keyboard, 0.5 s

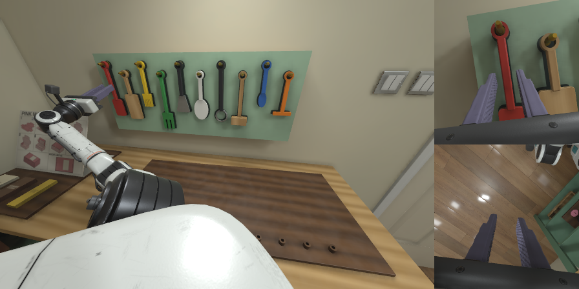R 376 306 -305, 0 100 0, -35 0 94, 34. L -499 93 694, 16 -28 95, 99 0 -17, 34. Base. Head 70 29. Camera 487, 0 48 87, 100 0 0

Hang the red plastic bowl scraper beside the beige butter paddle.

L> d79 f22 s47 k17 j3
